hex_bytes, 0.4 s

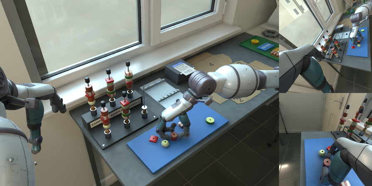R 115 760 651, 2 94 -34, -100 0 -3, 18, tips 25 31 133, 26 84 135, 8 55 92. L -256 459 445, 0 100 0, -15 0 -99, 119, tips 22 14 152, 30 -130 154, 6 -130 154. Base. Camera 1576, -2 62 78, 100 3 0

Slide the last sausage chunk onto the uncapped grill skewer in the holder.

8098017E9800800800EBD7EF8418018027AE7FF800800800800800800800800800000800800800800800800800800800800800800
